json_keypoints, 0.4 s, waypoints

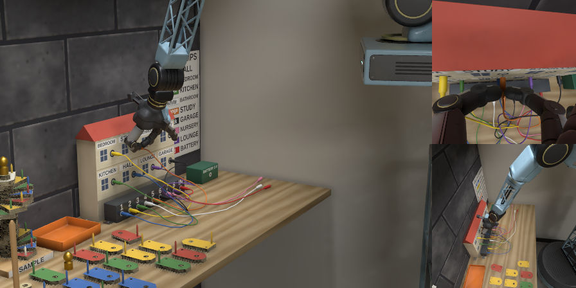R 830 -216 202, 40 -34 -85, -47 -87 13, 3, tips 0 -16 158, 30 126 155, 0 11 161, -30 126 155. Base. Camera 234 1792 709, 17 -96 -23, -98 -17 0
{"arm": {"points": [782.0, -175.5, 303.7, 835.3, -206.5, 200.1, 824.6, -226.4, 203.2], "thumb": [0.0, -15.5, 158.4], "index": [30.3, 125.8, 155.0], "middle": [0.0, 10.6, 160.8], "ring": [-30.3, 126.0, 155.4]}, "base": [0.0, 0.0, 0.000]}

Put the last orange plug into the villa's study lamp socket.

{"arm": {"points": [794.3, -183.3, 304.0, 847.0, -216.0, 200.8, 837.6, -233.4, 203.4], "thumb": [0.0, 1.4, 146.3], "middle": [0.0, -16.3, 141.3]}}
